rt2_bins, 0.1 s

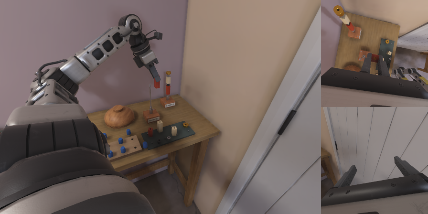R 339 -377 380, 92 35 -18, 39 -81 43, 110. L 396 541 245, 41 -9 -91, -21 -98 0, 18. Base. Head 55 33. Camera 91 73 465, 48 69 -55, 82 -57 0

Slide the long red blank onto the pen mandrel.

0 128 128 128 128 128 128 0 126 138 130 128 128 130 226 128 128 128 128 128
